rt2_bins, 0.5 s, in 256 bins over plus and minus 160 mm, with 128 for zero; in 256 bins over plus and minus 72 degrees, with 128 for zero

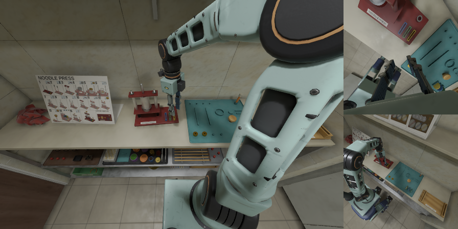R 408 126 188, -6 -8 -100, 84 -54 -1, 43. Base. Camera -2 136 616, 65 1 -76, 2 -100 0

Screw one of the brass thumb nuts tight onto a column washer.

0 113 74 91 133 125 161 176 128 128 128
